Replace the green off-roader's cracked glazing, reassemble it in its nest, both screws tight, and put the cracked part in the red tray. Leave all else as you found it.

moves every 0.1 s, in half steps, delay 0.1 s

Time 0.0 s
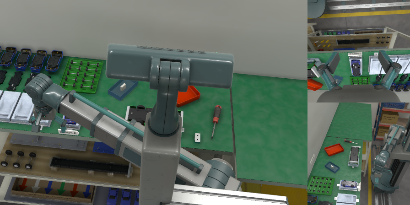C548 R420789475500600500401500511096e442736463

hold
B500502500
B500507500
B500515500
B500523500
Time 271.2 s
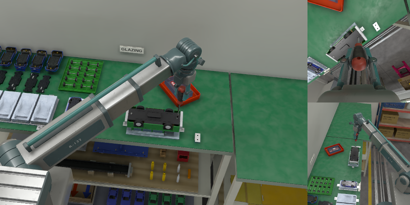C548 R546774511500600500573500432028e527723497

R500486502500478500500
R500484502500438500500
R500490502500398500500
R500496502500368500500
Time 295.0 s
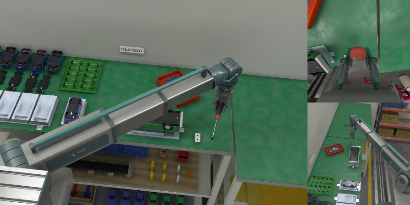C548 R591804521500600499596500473029e570749509

R512576547
R509574539
R506570530
R506564520
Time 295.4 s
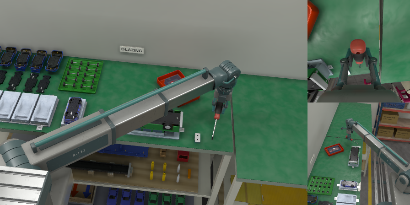C548 R594817530500600499596500473029e572760517

R503556512
R503538508
hold
hold
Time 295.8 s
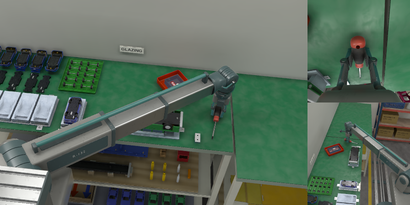C548 R594826532500600499596500473028e573769519

hold
R500500500502500500540
R500500500502500500540
R500500500502500500540
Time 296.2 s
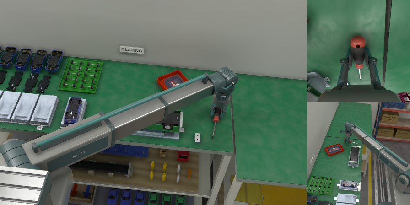C548 R594827533500600500596500473030e573769519

R500500500500500500540
R500500500500500500540
R500500500500500500537
hold
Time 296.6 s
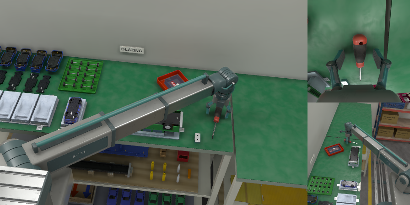C548 R594827533500600500596500473080e573769519

hold
R500496500
R498476498
R494450497
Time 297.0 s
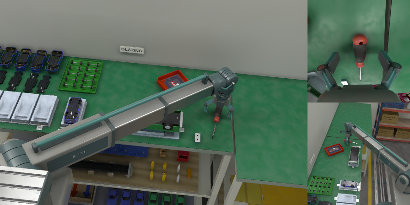C548 R594827533500600500596500473096e573769519

R485420489
R472400482
R456386472
R443386463
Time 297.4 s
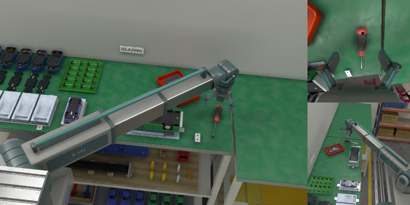C548 R591813531500600500596500473096e571759518

R445406464
R456434472
R472464482
hold
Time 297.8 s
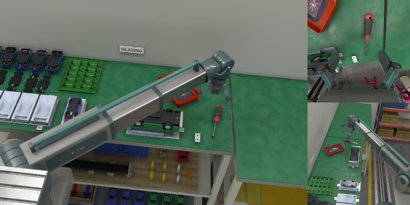C548 R583798525500600500596500473096e562744512

hold
hold
hold
hold
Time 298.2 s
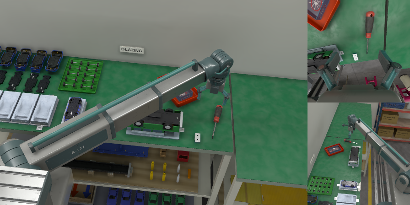C548 R582797524500600500596500473096e561743511

hold
hold
hold
hold
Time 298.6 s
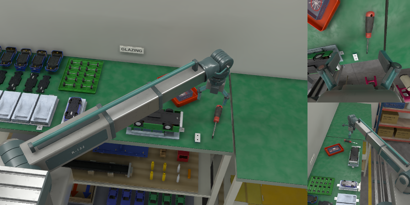C548 R582797524500600500596500473096e561743511

hold
hold
hold
hold
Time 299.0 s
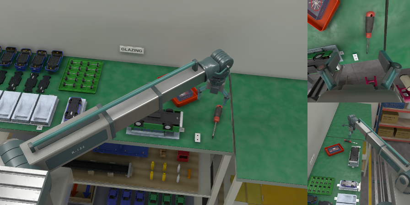C548 R582797524500600500596500473096e561743511

done
